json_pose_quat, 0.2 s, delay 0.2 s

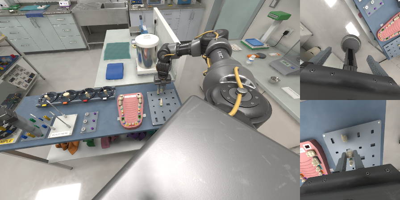R 443 -537 106, 0 0 -100, -61 -79 0, 22. L 371 112 462, 0 0 -100, 0 -100 0, 110. Base. Head -47 52. Camera 103 -55 717, 43 -45 -78, -73 -69 0
{"right": {"position": [0.443, -0.537, 0.106], "rotation": [0.001, 0.946, -0.324, -0.002], "gripper": 0.022}, "left": {"position": [0.371, 0.112, 0.462], "rotation": [0.000, -1.000, -0.001, 0.000], "gripper": 0.110}, "base": [0.000, 0.000, 0.000], "head": [-0.813, 0.901]}

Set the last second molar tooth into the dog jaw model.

{"right": {"position": [0.523, -0.471, 0.106], "rotation": [0.002, 0.946, -0.324, -0.001], "gripper": 0.000}, "left": {"position": [0.371, 0.112, 0.463]}}
